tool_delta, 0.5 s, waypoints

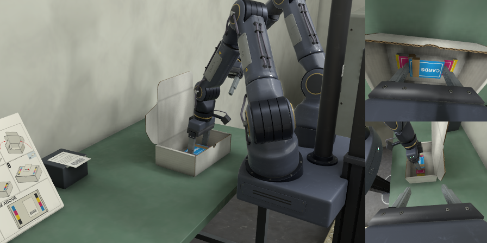R 154 500 1726, -38 74 -56, -83 0 56, 80. L 61 660 1521, -12 99 8, -55 0 -84, 84. Base. Camera 1483, 0 34 94, 100 -1 0

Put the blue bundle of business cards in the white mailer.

R500500500500500500500 L500499501500500500520 B500500500
